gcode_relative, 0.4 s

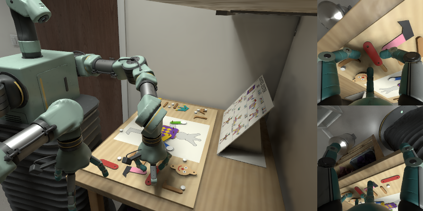R 331 -249 70, 0 1 -100, -37 93 0, 142, tips 0 -82 147, 71 41 147, -71 41 147. L 523 -115 40, 2 10 -100, -98 20 0, 48, tips 0 32 133, 28 -16 133, -28 -16 133. Base. Camera 639 -608 547, -19 88 -44, 97 23 4

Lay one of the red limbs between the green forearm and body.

T2 G91 G1 X2.1 Y0.7 Z-19.7 A0.2 B0.6 C0.0 S48.3
